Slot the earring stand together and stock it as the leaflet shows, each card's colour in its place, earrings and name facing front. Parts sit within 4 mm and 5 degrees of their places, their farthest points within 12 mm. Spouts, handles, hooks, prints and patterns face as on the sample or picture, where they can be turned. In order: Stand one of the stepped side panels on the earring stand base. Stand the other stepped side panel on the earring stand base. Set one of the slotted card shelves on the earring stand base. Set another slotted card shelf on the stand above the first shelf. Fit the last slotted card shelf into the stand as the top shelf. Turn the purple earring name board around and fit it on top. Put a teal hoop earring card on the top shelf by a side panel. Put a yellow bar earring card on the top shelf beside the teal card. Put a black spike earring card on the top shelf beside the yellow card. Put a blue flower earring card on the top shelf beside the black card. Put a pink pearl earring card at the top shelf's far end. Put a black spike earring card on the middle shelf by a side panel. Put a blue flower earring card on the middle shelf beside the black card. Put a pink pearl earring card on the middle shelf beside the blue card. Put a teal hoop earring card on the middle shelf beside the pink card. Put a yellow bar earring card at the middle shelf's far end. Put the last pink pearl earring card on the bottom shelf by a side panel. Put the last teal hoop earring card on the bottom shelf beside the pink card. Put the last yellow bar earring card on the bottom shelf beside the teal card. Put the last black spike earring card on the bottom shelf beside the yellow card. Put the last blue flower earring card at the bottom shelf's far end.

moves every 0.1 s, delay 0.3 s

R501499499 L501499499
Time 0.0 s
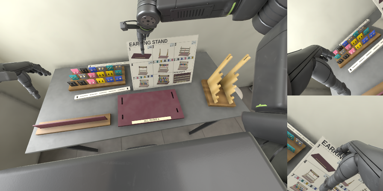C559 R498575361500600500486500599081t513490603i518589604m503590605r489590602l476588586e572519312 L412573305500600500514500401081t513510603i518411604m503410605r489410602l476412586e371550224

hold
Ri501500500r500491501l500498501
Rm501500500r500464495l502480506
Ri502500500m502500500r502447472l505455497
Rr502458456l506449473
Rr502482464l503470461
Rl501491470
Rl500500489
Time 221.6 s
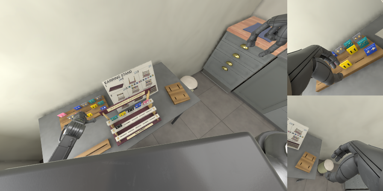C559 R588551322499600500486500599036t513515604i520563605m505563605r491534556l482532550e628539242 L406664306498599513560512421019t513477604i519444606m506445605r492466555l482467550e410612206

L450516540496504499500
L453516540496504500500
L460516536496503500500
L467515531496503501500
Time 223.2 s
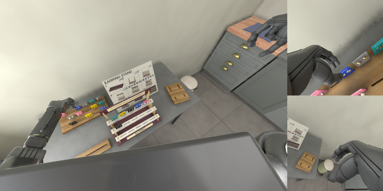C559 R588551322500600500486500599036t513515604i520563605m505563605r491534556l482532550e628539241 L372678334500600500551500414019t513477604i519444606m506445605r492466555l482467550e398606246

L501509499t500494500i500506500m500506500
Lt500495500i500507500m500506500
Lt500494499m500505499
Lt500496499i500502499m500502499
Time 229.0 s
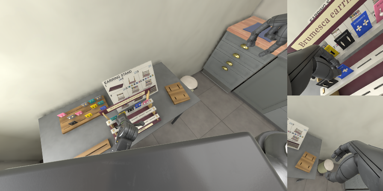C559 R588551322499600500486500599036t513515604i520563605m505563605r491534556l482532550e627539242 L472662300497600507554507416000t513467604i520457605m506456605r492465548l482466544e452622208

L499500499500499500500
hold
hold
Lt501493498m500503499l500499500
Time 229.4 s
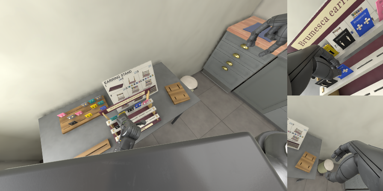C559 R588551322499600500486500599036t513515604i520563605m505563605r491534556l482532550e627539242 L472663300495600507557509418000t513467604i520457605m506456605r492465548l482466544e454622209

Lt500497499i499502499m500501499
Lt500501500i500499500m500499500l500501500
Lt500501500l500501500
Lt500502500i500498500m500498500
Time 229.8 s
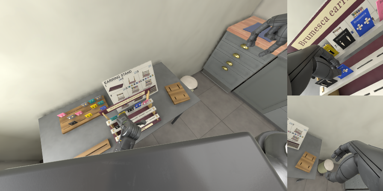C559 R588551322499600500486500599036t513515604i520563605m505563605r491534556l482532550e627539242 L472663300494600507558509419000t513467604i520457605m506456605r492465548l482466544e455622209

Lt500502500i500497500m500498500
Lt500504500i500495500m500495500
Lt500508500i500490500m500491500r500501502l501500503
Lt500506500r500502503l501501503
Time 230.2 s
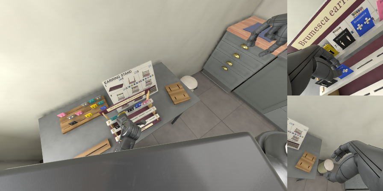C559 R588551322499600500486500599036t513515604i520563605m505563605r491534556l482532550e627539242 L472663300494600507558509419002t513469605i520455605m506454605r492465548l482467544e455622209

Lr500501505
Ll500500503
Lr500499503
Lr500500502l500500502
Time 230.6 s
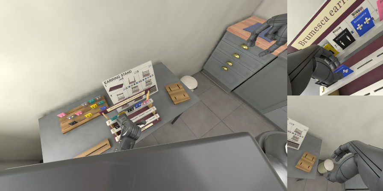C559 R588551322499600500486500599036t513515604i520563605m505563605r491534556l482532550e627539242 L472663300494600507558509419018t512476605i520446605m506446605r492467551l482467546e455622209

L499500499501500501500
L499500499502499502500l500500501
L500500499504498503500
L501500498506497504500
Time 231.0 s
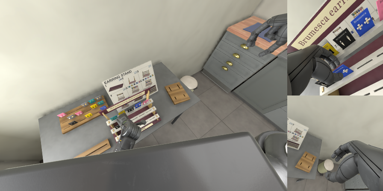C559 R588551322499600500486500599036t513515604i520563605m505563605r491534556l482532550e627539242 L472663300494600507558509419019t513476605i520445605m506445606r492466555l482467549e455622209

L501500498507497505500
L501500497508497506500
L500497498508498505500
L500493498507499505500
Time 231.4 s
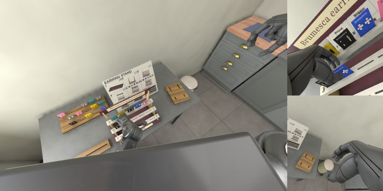C559 R588551322499600500486500599036t513515604i520563605m505563605r491534556l482532550e627539242 L472663300491599511559514420019t513476605i520445605m506445606r492467555l482467550e455622208

L500489498506500504500
L500487498506500504500
L500486498506500504500
L500484498506500504500
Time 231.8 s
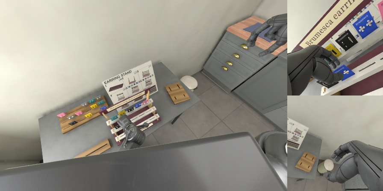C559 R588551322499600500486500599036t513515604i520563605m505563605r491534556l482532550e627539242 L472661300484597520559525424019t513476605i520445605m506445606r492467555l482467550e455621207

L497476499
L492467501503501501500e503497493
L483456504503502499500e504496491
L474449507504503499500
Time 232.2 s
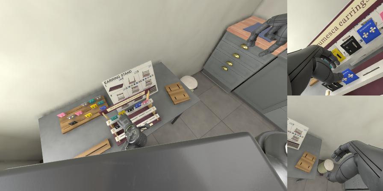C559 R588551322499600500486500599036t513515604i520563605m505563605r491534556l482532550e627539242 L473657300480595525558532425019t513476605i520445605m506445606r492467555l482467550e455621205

L464447510504503498500
L455450512504503497500
L447458515503503496500
L441467517503503495500e465506516
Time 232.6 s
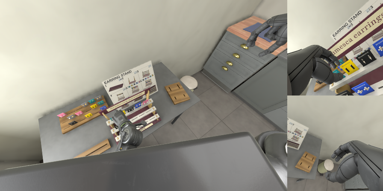C559 R588551322499600500486500599036t513515604i520563605m505563605r491534556l482532550e627539242 L468644301481594529557535425019t513476605i520445605m506445606r492467555l482467550e456620203

L437479519501503494500e458505519
L434489520500503493500e452503519
L433501520499502492500e451499516
L433511519498502491500
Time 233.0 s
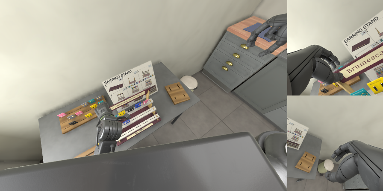C559 R588551322499600500486500599036t513515604i520563605m505563605r491534556l482532550e627539242 L450629307487594533556534424019t513476605i520445605m506445606r492467555l482467550e448622206

L435521517497502490500
L437528516496502490500
L439533513496502490500
L441537512496501491500
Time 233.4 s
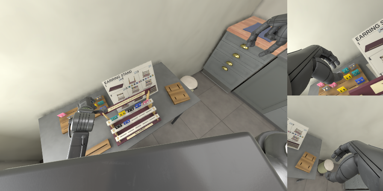C559 R588551322499600500486500599036t513515604i520563605m505563605r491534556l482532550e627539242 L432630313496595532556528422019t513476605i520445605m506445606r492467555l482467550e432622211

L443541510495502491500
L445545509495502492500
L446548507495502492500
L448550506496503492500
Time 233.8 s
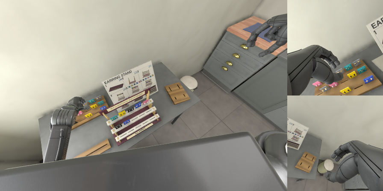C559 R588551322499600500486500599036t513515604i520563605m505563605r491534556l482532550e627539242 L410641319508596526557517419019t513476605i520445605m506445606r492467555l482467550e419618213

L451551505496503493500
L454551503497503494500
L461548502497503495500
L468543500498502496500
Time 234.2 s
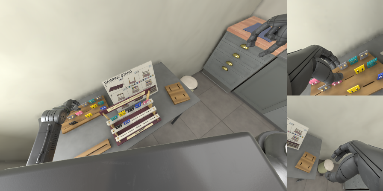C559 R588551322499600500486500599036t513515604i520563605m505563605r491534556l482532550e628539242 L393657322519596520555507417019t513476605i520445605m506445606r492467555l482467550e408614218

L478535499498502497500
L486526498499501498500
L493517498
hold
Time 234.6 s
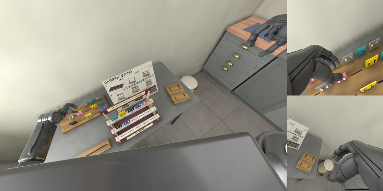C559 R588551322500600500486500599036t513515604i520563605m505563605r491534556l482532550e628539241 L381672323525595517552501415019t513476605i520445605m506445606r492467555l482467550e401610225

hold
hold
hold
hold
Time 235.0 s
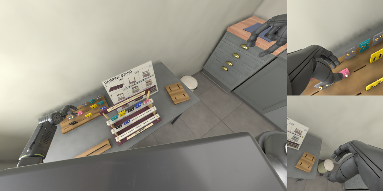C559 R588551322500600500486500599036t513515604i520563605m505563605r491534556l482532550e628539241 L378678322527595516552500414019t513476605i520445605m506445606r492467555l482467550e400609229

hold
hold
L501499499
hold
L501499499
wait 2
L500505499t500498500i500502500m499502500
L500511499t500495500i500505500m499506500
L500515499t500495500i500505500
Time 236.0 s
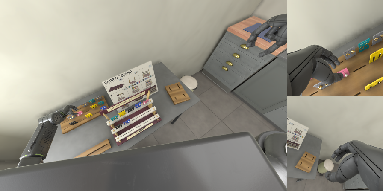C559 R588551322500600500486500599036t513515604i520563605m505563605r491534556l482532550e628539242 L379678323527595516552500414019t513476605i520445605m506445606r492467555l482467550e400610229

L500515499t500495500i500506500m500506500
L499510499t500495500i500506500m500506500
Lt500495500i500506500m500506500
Lt500495500i500506500m500506500
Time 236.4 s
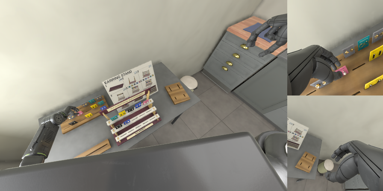C559 R588551322500600500486500599036t513515604i520563605m505563605r491534556l482532550e628539242 L379681323527595516552500414010t513472605i520449605m505450606r492467555l482467550e401610230

Lt500495500
Lt500495498i499502499m500502498
Lt501492496i499503498m500503497r500500498l500500498
Li499502498l501500498
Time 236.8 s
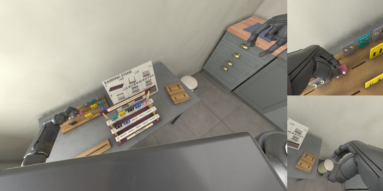C559 R588551322500600500486500599036t513515604i520563605m505563605r491534556l482532550e628539241 L379683322527595516552500414000t513468605i520455606m505456606r492467555l482467550e401611232

L500499499t501489497i499504499m500506498r500500497
L500493499i500503499l501500498
L501486499r500500498
L506477500499501500500
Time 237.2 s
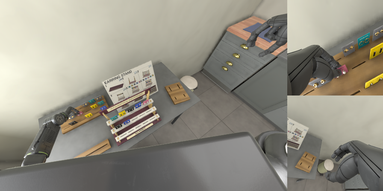C559 R588551322500600500486500599036t513515604i520563605m505563605r491534556l482532550e628539241 L379683322527595516552500414000t513468604i520458605m505456605r492467554l482467548e401611232

L512470500r500500498l500500498
L522462502498501498500
L533457503497501497500
L541452505496501496500
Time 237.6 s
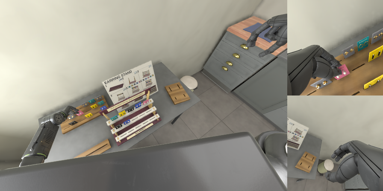C559 R588551322500600500486500599036t513515604i520563605m505563605r491534556l482532550e628539241 L379680322527595515552500414000t513467605i521457606m506457606r492467551l483467547e401610230

L546450505496502495500i498505498m499506497r499499499l500499499
L548450505497502494500
L549451504498502493500
L550452504499502492500
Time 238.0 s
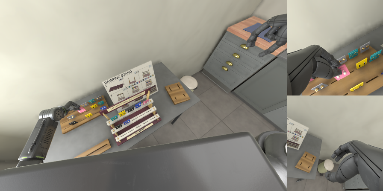C559 R588551322500600500486500599036t513515604i520563605m505563605r491534556l482532550e628539242 L390665324529595512550495414000t513467605i521457606m506457606r492467550l482467545e400610226

L550452503500503492500
L551453502500503491500
L552453502501503491500e496498512
L553454501502503490500e486489513
